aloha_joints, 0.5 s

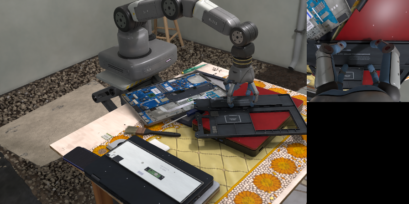R joints 0 64 43 0 73 1, 552 1 774, 0 0 -100, 100 -2 0, 78, tips 0 -44 123, 46 0 123, 0 47 123, -47 0 123. Torso joints 92. Camera 1120 -898 1410, -64 57 -52, 70 71 -7
[-0.001, 1.121, 0.750, 0.000, 1.267, 0.018, 0.62, 0.000, -0.044, 0.123, 0.046, 0.000, 0.123, 0.000, 0.047, 0.123, -0.047, 0.000, 0.123, 0.092]

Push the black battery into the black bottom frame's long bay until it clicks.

[-0.003, 1.110, 0.748, -0.003, 1.281, 0.020, 0.50, 0.000, -0.028, 0.120, 0.023, 0.000, 0.119, 0.000, 0.024, 0.119, -0.023, 0.000, 0.119, 0.092]
